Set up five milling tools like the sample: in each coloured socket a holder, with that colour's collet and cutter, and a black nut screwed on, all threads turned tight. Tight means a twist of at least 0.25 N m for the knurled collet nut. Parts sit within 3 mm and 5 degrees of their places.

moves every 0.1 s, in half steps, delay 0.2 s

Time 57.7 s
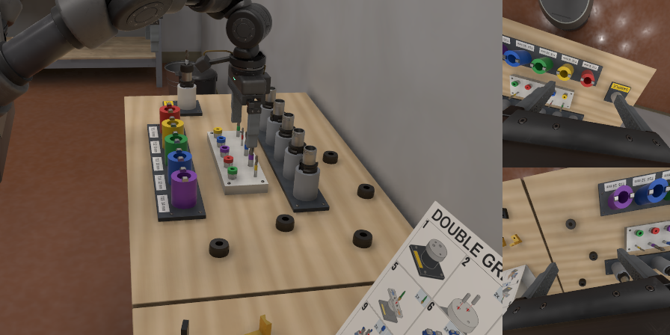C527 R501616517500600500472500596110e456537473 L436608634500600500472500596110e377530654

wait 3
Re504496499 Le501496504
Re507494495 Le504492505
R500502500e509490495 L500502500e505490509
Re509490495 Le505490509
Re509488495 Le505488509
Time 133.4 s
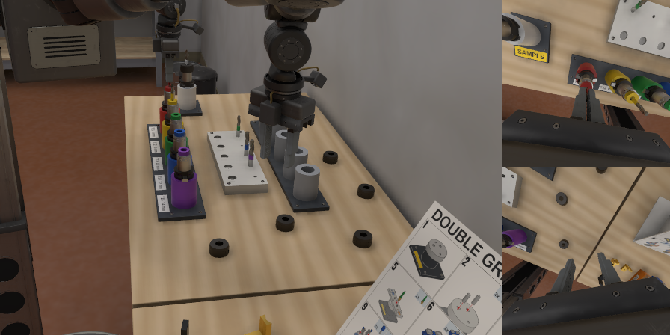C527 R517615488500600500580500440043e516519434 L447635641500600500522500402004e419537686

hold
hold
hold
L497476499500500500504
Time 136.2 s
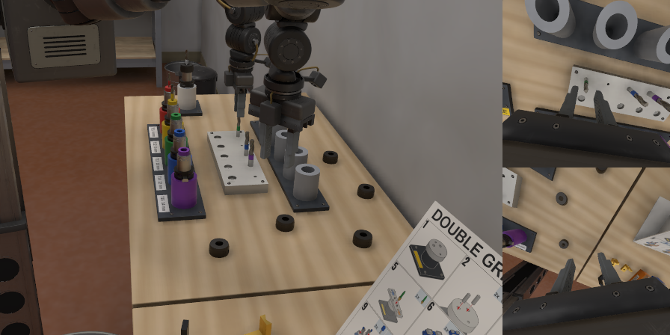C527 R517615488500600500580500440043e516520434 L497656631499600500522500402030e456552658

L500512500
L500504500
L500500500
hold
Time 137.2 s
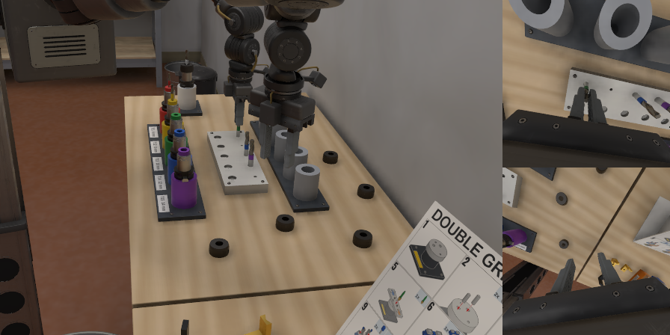C527 R517615488500600500580500440043e516520434 L497661631500600500522500402009e455554658

L476402475e494426517
Re500498500 L455402455501500502500e492430514
L436414439e493442511
L422430425e497458503
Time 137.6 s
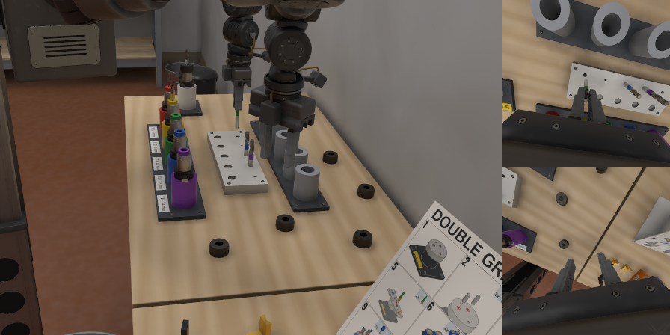C527 R517615488500600500580500440043e516519434 L494643628501600500522500402009e454540662

L420436419e507458491
L414446415
L416452414
L414462413e537458450
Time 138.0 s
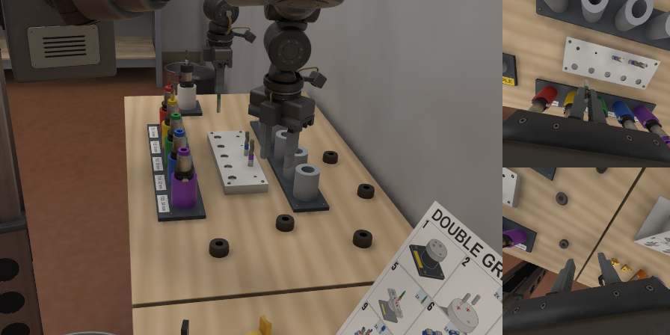C527 R517615488500600500580500440043e516519434 L479629613501600500522500402009e454532661

L417470416e544452434
L430484433e540468436
L449496451
L473502474
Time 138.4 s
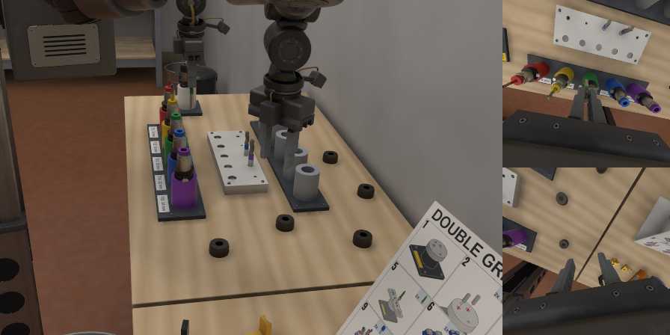C527 R517615488500600500580500440043e516519434 L462622597501600500522500402009e462525649

hold
L498502501
hold
hold
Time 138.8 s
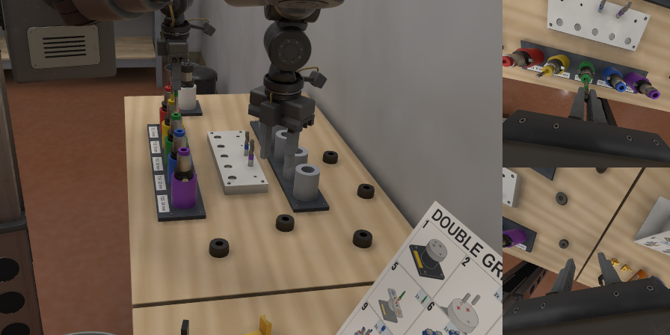C527 R517615488500600500580500440043e516519434 L458622592500600500522500402009e464525646

L499514498
L497530499
L498542501
L499544503
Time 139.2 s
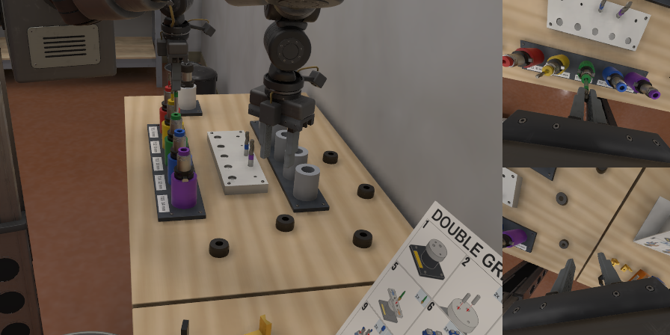C527 R517615488500600500580500440043e516519434 L457624592500600500522500402009e465528645

L498536501
L498526501
L499514498
L499506498500500500513
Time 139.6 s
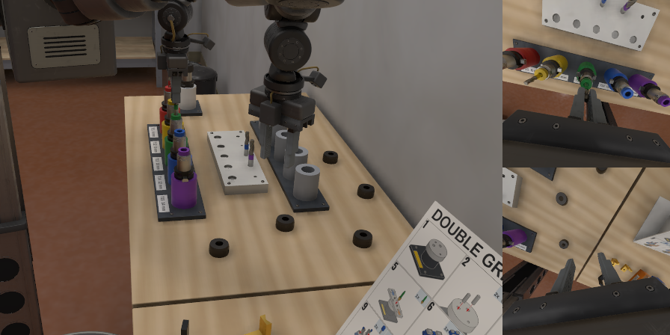C527 R517615488500600500580500440043e516519434 L457632592500600500522500402009e465536646

L500502500
L500502500500500500500
hold
hold
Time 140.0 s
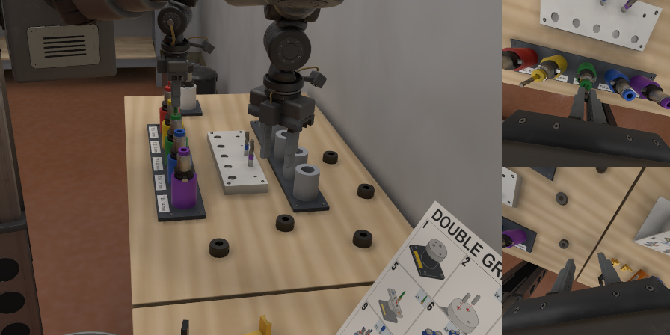C527 R517615488500600500580500440043e516519434 L457633592500600500522500402020e465537645

hold
L498470501500500500503
L503446501500500500507
L524448506
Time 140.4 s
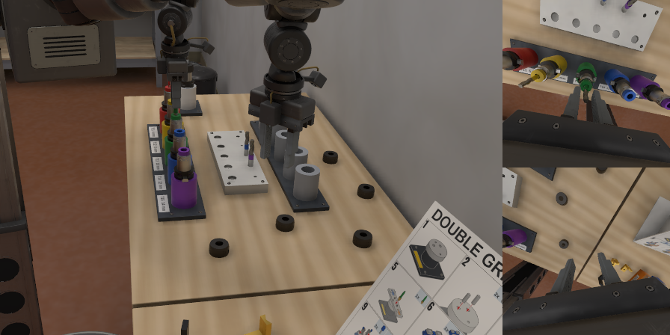C527 R517615488500600500580500440043e516519434 L457631592500600500522500402025e465535645

L549472511500500500504
L582506520e490496514
L608536526e498520507
L619558528e507538495
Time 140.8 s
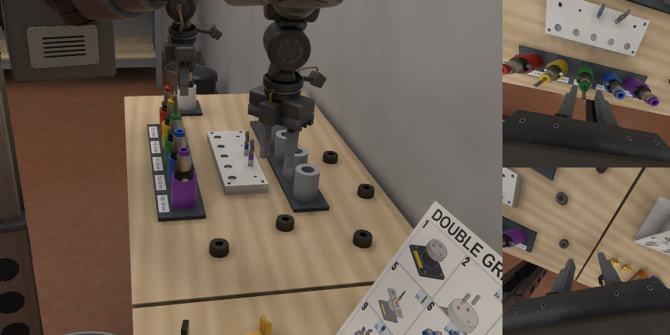C527 R517615488500600500580500440043e516519434 L466625594500600500522500402033e463528648

L617566526
L614570525
L607570524
L584562519
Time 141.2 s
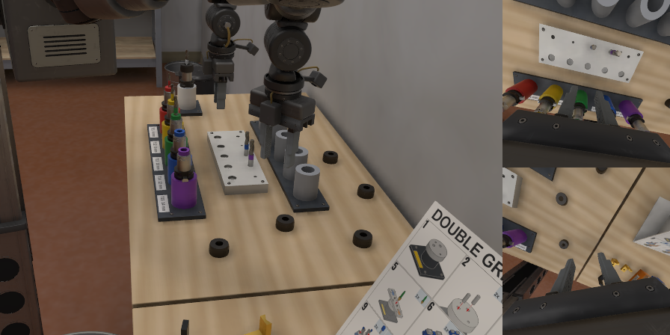C527 R517615488500600500580500440043e516519434 L490638599499600500522500402033e466537645

L556550513
L528530506
L510512503
hold
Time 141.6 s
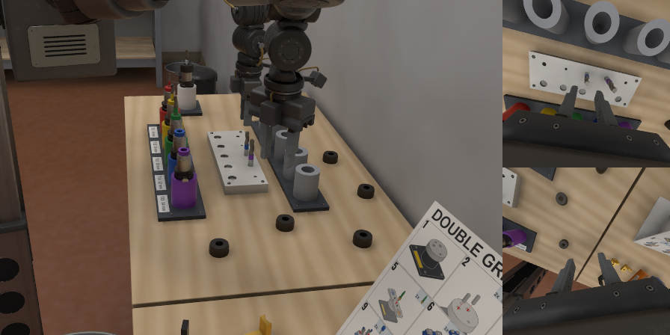C527 R517615488500600500580500440043e516519434 L503648602499600500522500402033e468545639

hold
hold
L500516500
L502532499
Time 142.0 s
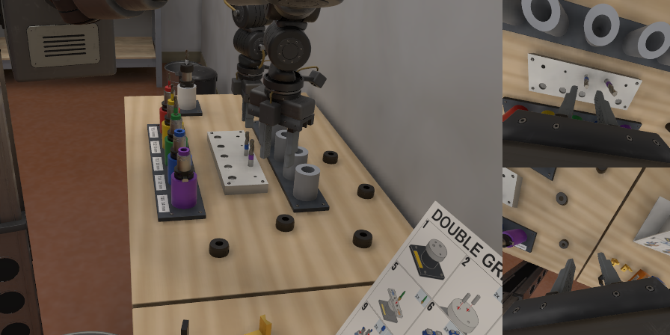C527 R517615488500600500580500440043e516519434 L503648602500600500522500402033e468545639

L500546500
L500548500
L498540501
L500526500500500500468
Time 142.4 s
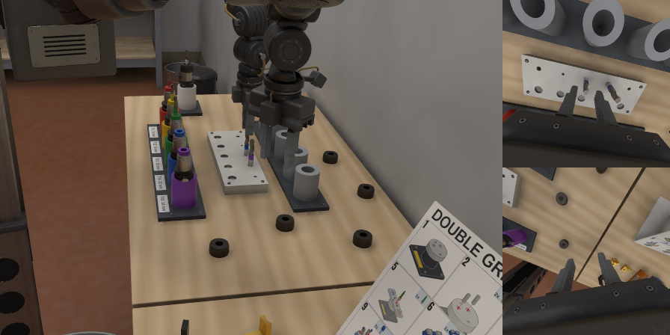C527 R517615488500600500580500440043e516519434 L504656602500600500522500402033e468551638

L500512500
L499506498
hold
hold
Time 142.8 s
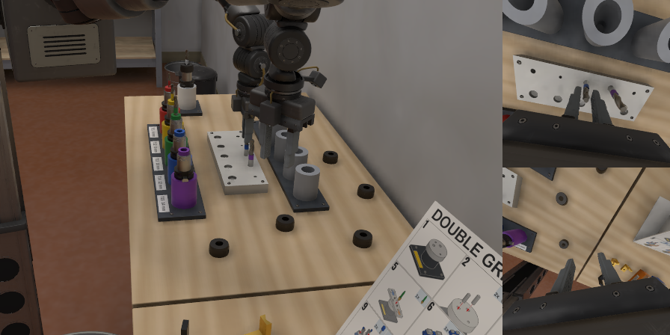C527 R517615488500600500580500440043e516519434 L504660602500600500522500402011e468554637

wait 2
L500476500
L497446499
L491414493e502436516
L478402481e499422515
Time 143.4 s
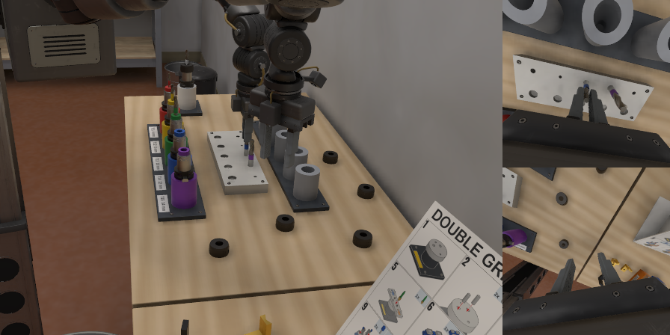C527 R517615488500600500580500440043e516519434 L504657602500600500522500402011e468550638

L456404463e498428511
L435414446
L421426433
L416436429
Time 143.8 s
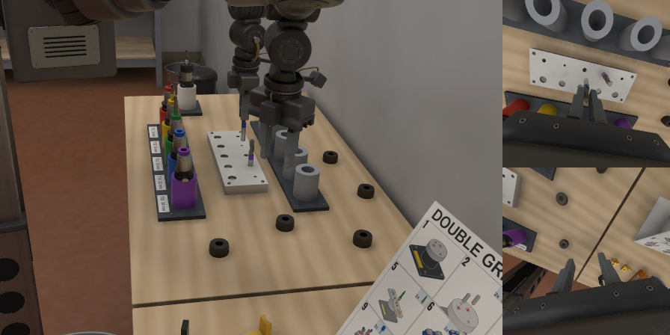C527 R517615488500600500580500440043e516520434 L498638597501600500522500402011e468537640

L412446426
L412452424
L409460423e521470443
L412468426e522462428
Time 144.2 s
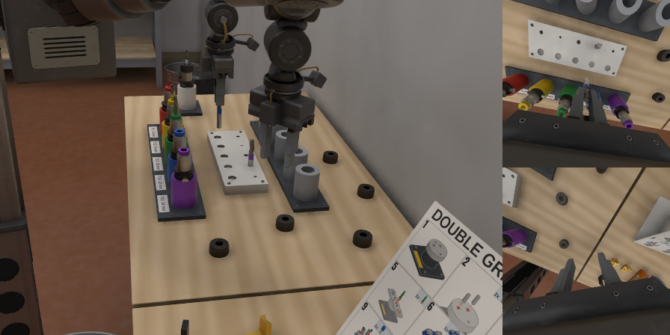C527 R517615488500600500580500440043e516520434 L480626583501600500522500402011e470530635

L430482439e518462423
L449496455e513476439
L473502478
L489502493
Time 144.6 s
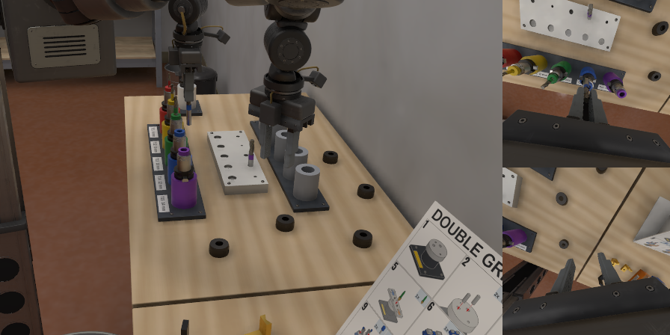C527 R517615488500600500580500440043e516519434 L465620569500600501521500402011e474523621

hold
hold
hold
L497514499
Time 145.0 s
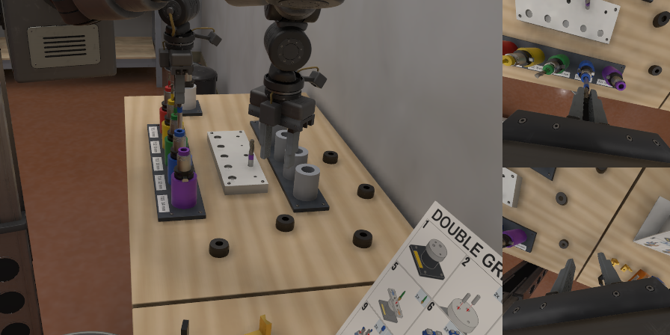C527 R517615488500600500580500440043e516519434 L462621568500600500522500402011e474523620

L497530499
L498542501
L501542502
L499536503
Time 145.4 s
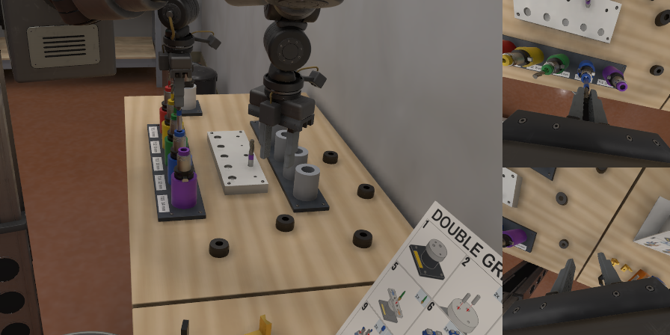C527 R517615488500600500580500440043e516519434 L462625567500600500522500402011e475528619

L498526501
L500514500
L499508498500500500512
hold
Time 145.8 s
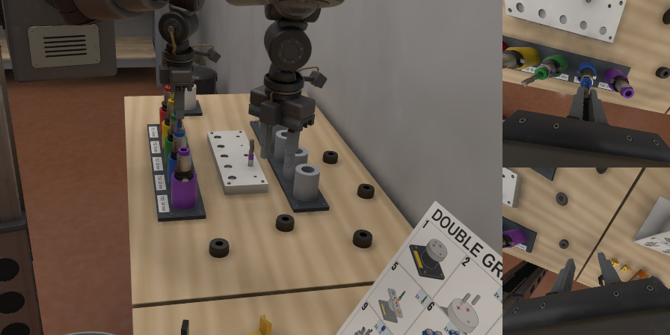C527 R517615488500600500580500440043e516519434 L462631568500600500522500402011e475533619

hold
hold
hold
hold
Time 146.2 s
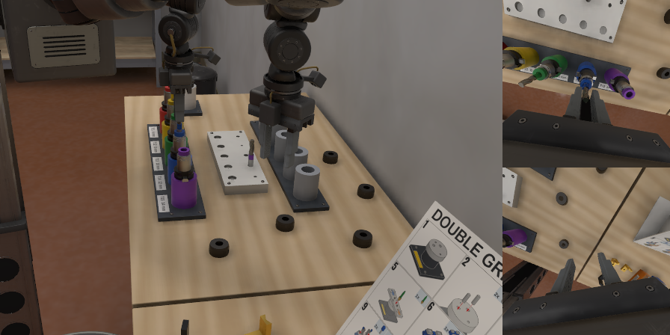C527 R517615488500600500580500440043e516519434 L462632567500600500522500402023e475534619

L498498501
hold
hold
hold
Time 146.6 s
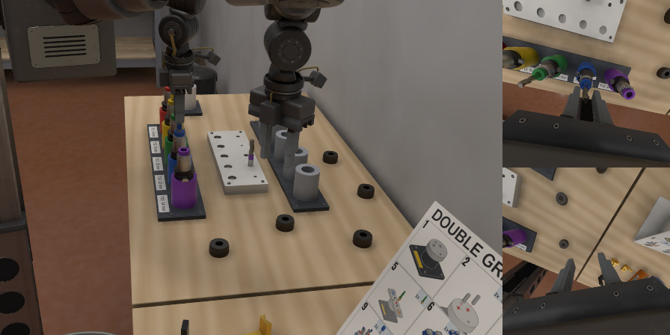C527 R517615488500600500580500440043e516519434 L462632567500600500522500402023e475534619

L500472500500500500504
L503446503500500500508
L524448512
L547472523500500500510
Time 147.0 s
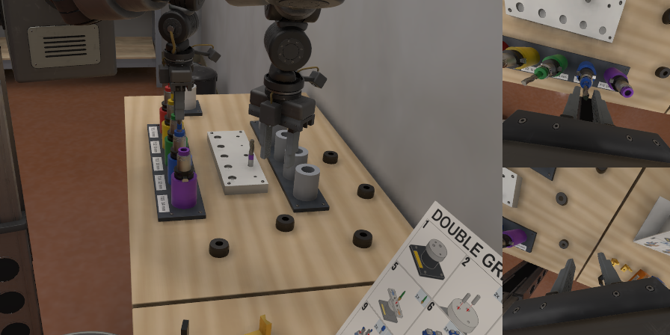C527 R517615488500600500580500440043e516519434 L462626568500600500522500402024e475529620

L580508536
L604538548e491520533
L615558555
L612562554
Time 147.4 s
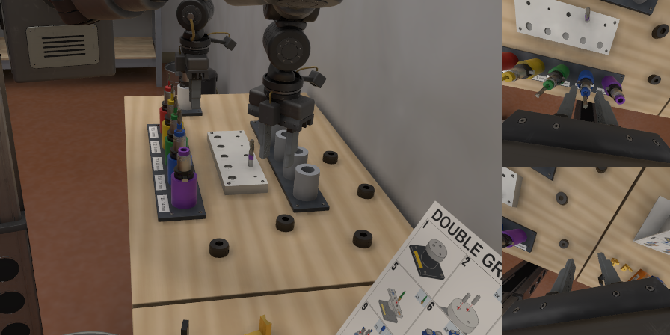C527 R517615488500600500580500440043e516519434 L477627574499600500522500402034e473528627

L608568549
L601570545
L581566538501500497500
L557552526
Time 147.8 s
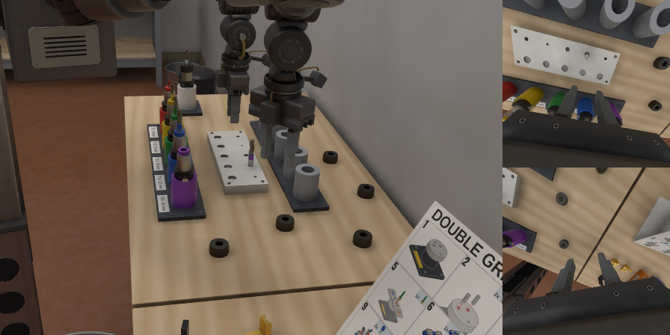C527 R517615488500600500580500440043e516519434 L499640584499600500522500402034e473537628

L528530513
L510512505
hold
hold
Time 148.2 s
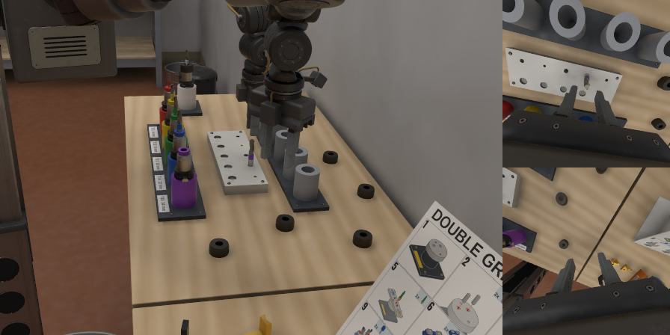C527 R517615488500600500580500440043e516519434 L507647588499600500522500402034e474543626

hold
L502514499
L502530499
L499546498
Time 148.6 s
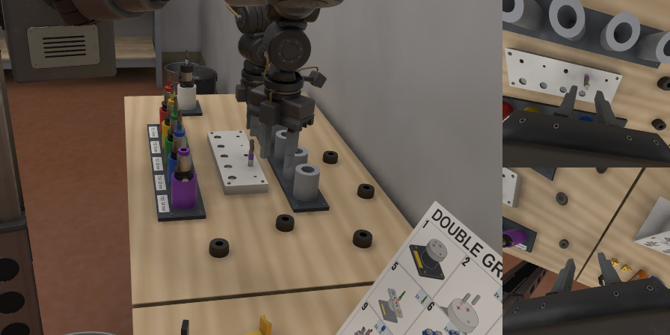C527 R517615488500600500580500440043e516519434 L507648587500600500522500402034e474543626

L500548500
L498540501
L500526500500500500466
L500514500
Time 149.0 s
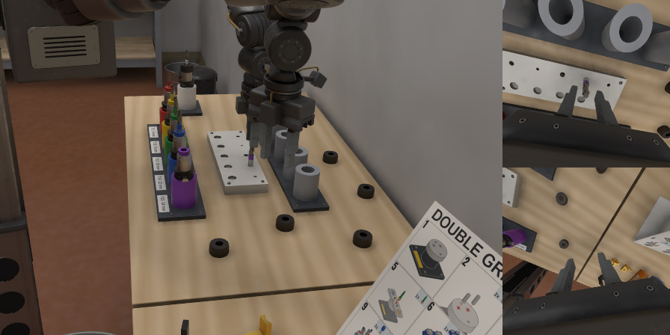C527 R517615488500600500580500440043e516519434 L507657587500600500522500402034e474550624

hold
hold
hold
hold
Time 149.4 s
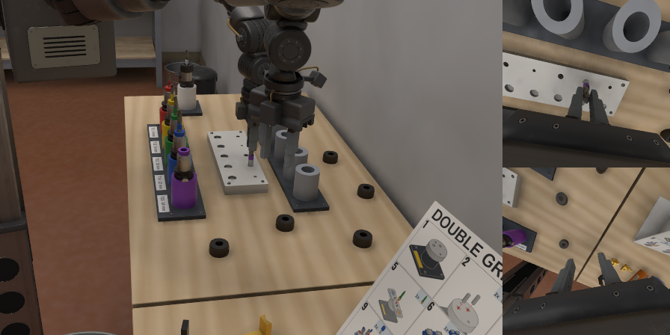C527 R517615488500600500580500440043e516519434 L507658587500600500522500402013e474552623

hold
L500472500
L497442499e500450513
L489412487e502430512
L474400471e501422508
L455402449
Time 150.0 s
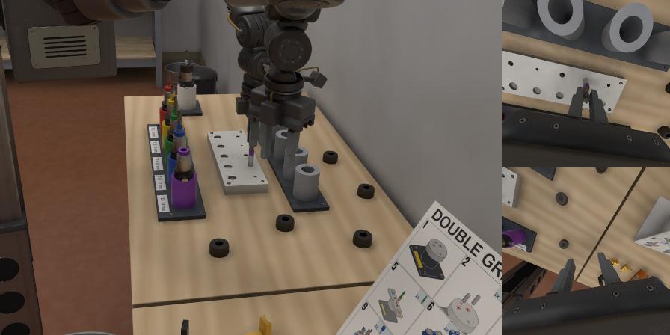C527 R517615488500600500580500440043e516519434 L507651587500600500522500402013e474544625

L437414430
L427428414
L423440409
L419448404
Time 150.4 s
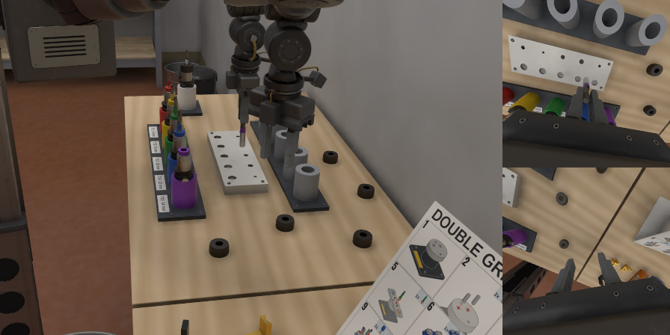C527 R517615488500600500580500440043e516519434 L497632576500600500522500402013e474531623

L416454403
L415462404e509478417
L419468409e506478414
L433482425
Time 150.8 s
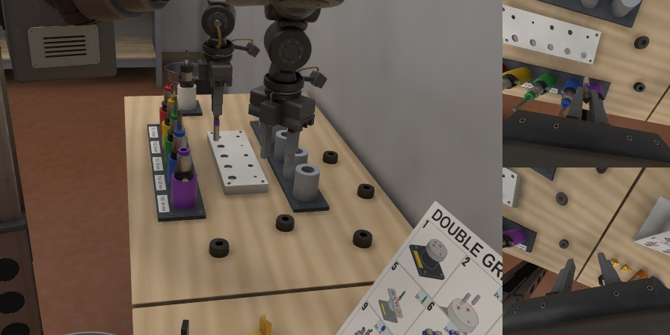C527 R517615488500600500580500440043e516519434 L480622557500600500522500402013e476526610

L452496446
L476502471
L493502492
hold
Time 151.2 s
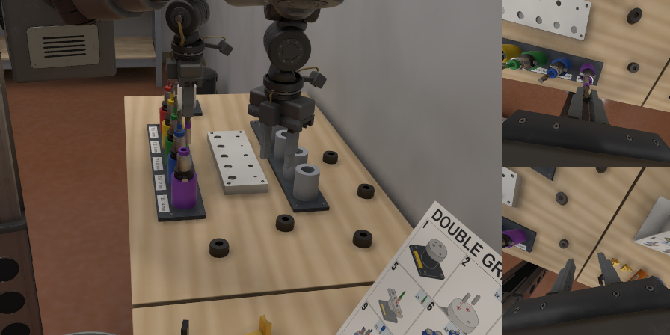C527 R517615488500600500580500440043e516519434 L468619543500600501522501402013e477525598

hold
hold
L497514499
L497530499
